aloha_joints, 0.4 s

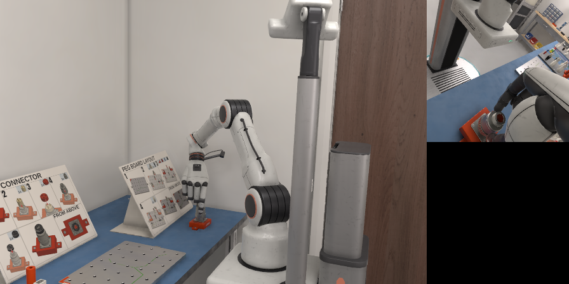R joints 46 39 78 -29 120 158, 427 -349 80, 0 -1 -100, -38 92 -1, 24, tips 15 35 176, 23 98 177, 9 63 91, -14 60 80, -31 59 73. Torso joints 505. Base. Camera -218 1196 614, 36 -92 -15, -93 -36 3
[0.811, 0.678, 1.369, -0.502, 2.096, 2.756, 0.18, 0.015, 0.035, 0.176, 0.023, 0.098, 0.177, 0.009, 0.063, 0.091, -0.014, 0.060, 0.080, -0.031, 0.059, 0.073, 0.505, 0.000, 0.000, 0.000]

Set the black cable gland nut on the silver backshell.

[0.735, 0.596, 1.318, -0.661, 2.231, 2.680, 0.25, 0.021, 0.028, 0.177, 0.021, 0.104, 0.179, 0.008, 0.062, 0.104, -0.014, 0.058, 0.090, -0.031, 0.057, 0.081, 0.505, 0.000, 0.000, 0.000]
